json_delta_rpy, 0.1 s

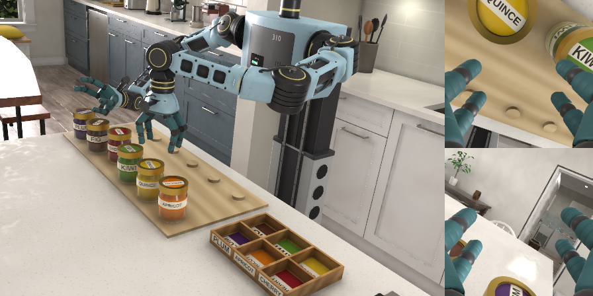R 579 -283 160, 84 44 31, 27 -84 48, 79, tips 19 -48 131, 19 48 131, -19 47 131, -19 -48 131. L 535 80 135, 0 0 -100, 47 -88 0, 70, tips 19 43 131, 19 -43 131, -19 -43 131, -19 43 131. Base. Camera 1081 1021 576, -58 -72 -38, -80 59 9

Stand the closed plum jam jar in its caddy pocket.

{"right": {"position": {"x": -13.4, "y": -3.2, "z": -22.8}, "rotation": {"roll": 4.9, "pitch": 6.8, "yaw": -6.5}, "grip": 0.72}, "left": {"position": {"x": -5.4, "y": 6.2, "z": -0.7}, "rotation": {"roll": -0.1, "pitch": -0.2, "yaw": 10.2}, "grip": 0.62}}
